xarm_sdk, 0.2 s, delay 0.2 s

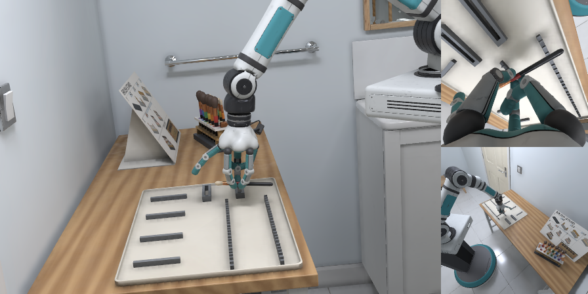R 384 468 73, 9 6 -99, -71 71 -2, 12, tips 0 -10 148, -20 7 93, 9 13 148, -9 13 148, -109 -35 131. Base. Camera -679 1520 571, 70 -66 -26, -70 -71 -10
arm.set_servo_cartesian([384.3, 468.2, 73.0, -178.8, 6.3, -134.9])
arm.set_gripper_position(62)
arm.move_thumb(0.0, -9.6, 147.5)
arm.move_index(-19.7, 6.6, 93.5)
arm.move_middle(9.1, 13.2, 147.9)
arm.move_ring(-9.0, 13.0, 148.1)
arm.move_little(-109.0, -35.2, 131.1)
base.move(0.0, 0.0, 0.0)

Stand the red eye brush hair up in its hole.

arm.set_servo_cartesian([457.0, 389.6, 98.0, -177.7, 19.3, -137.4])
arm.set_gripper_position(0)
arm.move_thumb(0.0, -7.5, 146.2)
arm.move_index(-19.7, 6.6, 93.2)
arm.move_middle(8.4, 11.2, 147.1)
arm.move_ring(-8.2, 11.0, 147.3)
arm.move_little(-110.4, -35.6, 129.7)
base.move(0.2, 0.0, 0.0)
